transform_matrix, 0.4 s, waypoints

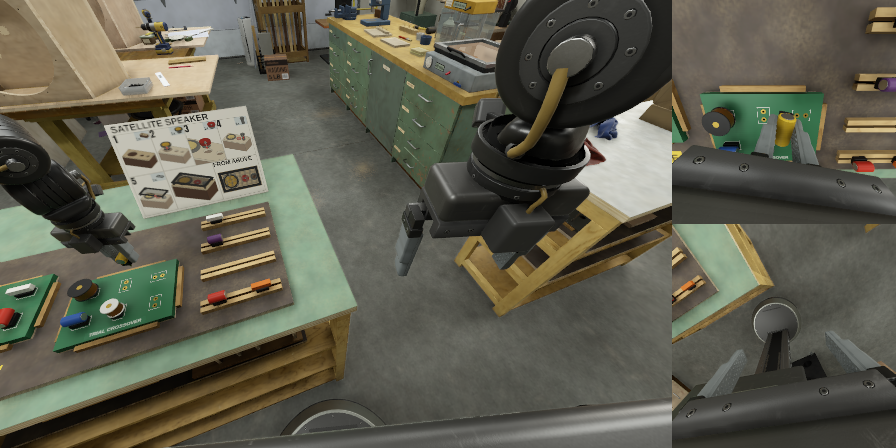R 277 -154 344, 0 0 -100, 0 -100 0, 110. L 488 450 109, 1 0 -100, 3 -100 0, 20. Base. Camera 128 -6 585, 66 -5 -75, -8 -100 0
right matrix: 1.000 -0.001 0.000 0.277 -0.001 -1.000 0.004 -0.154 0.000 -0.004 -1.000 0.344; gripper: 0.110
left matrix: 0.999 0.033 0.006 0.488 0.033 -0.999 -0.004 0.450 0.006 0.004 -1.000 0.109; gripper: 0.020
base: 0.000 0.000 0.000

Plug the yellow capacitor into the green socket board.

right matrix: 1.000 -0.001 0.001 0.277 -0.001 -1.000 0.003 -0.154 0.001 -0.003 -1.000 0.344
left matrix: 0.970 0.243 0.000 0.462 0.243 -0.970 0.003 0.480 0.001 -0.003 -1.000 0.090; gripper: 0.000
